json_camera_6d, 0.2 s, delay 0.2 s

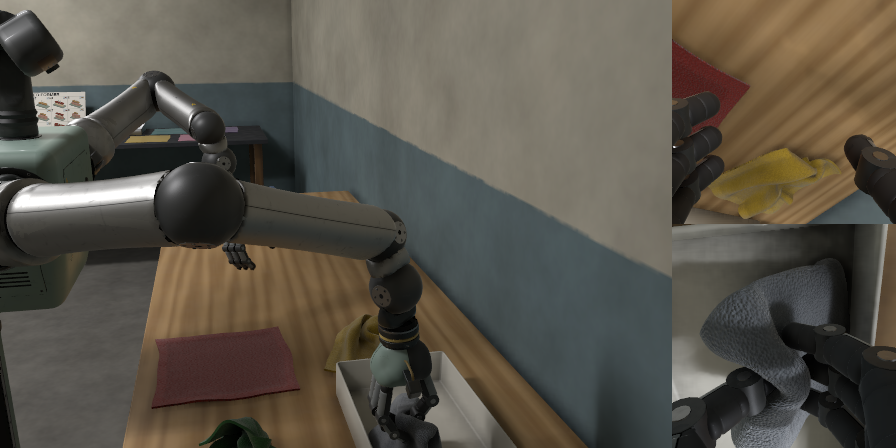R 108 310 972, 9 94 31, -98 15 -15, 9, tips 0 -9 143, 23 8 145, 0 17 147, -23 10 145. L -185 68 1480, 33 88 34, 58 -47 67, 79, tips 0 49 145, 23 -48 147, 0 -48 147, -23 -47 147. Base. Camera 674, 0 -96 -29
{"right": {"position": [0.108, 0.310, 0.972], "rotation": [0.192, 0.292, -0.937, -0.977, 0.149, -0.154], "gripper": 0.009, "thumb": [0.000, -0.009, 0.143], "index": [0.023, 0.008, 0.145], "middle": [0.000, 0.017, 0.147], "ring": [-0.023, 0.010, 0.145]}, "left": {"position": [-0.185, 0.068, 1.480], "rotation": [-0.746, 0.027, 0.665, 0.577, -0.472, 0.666], "gripper": 0.079, "thumb": [0.000, 0.049, 0.145], "index": [0.023, -0.048, 0.147], "middle": [0.000, -0.048, 0.147], "ring": [-0.023, -0.047, 0.147]}, "base": [0.000, 0.000, 0.000]}

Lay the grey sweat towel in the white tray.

{"right": {"position": [0.141, 0.333, 0.986], "rotation": [0.188, 0.291, -0.938, -0.973, 0.183, -0.139], "gripper": 0.000, "thumb": [0.000, 0.002, 0.137], "index": [0.023, 0.005, 0.143], "middle": [0.000, 0.006, 0.143], "ring": [-0.023, 0.005, 0.144]}, "left": {"position": [-0.185, 0.068, 1.480], "rotation": [-0.746, 0.028, 0.665, 0.577, -0.471, 0.667], "gripper": 0.079, "thumb": [0.000, 0.048, 0.145], "index": [0.023, -0.048, 0.147], "middle": [0.000, -0.048, 0.147], "ring": [-0.023, -0.047, 0.147]}, "base": [0.000, 0.000, 0.000]}
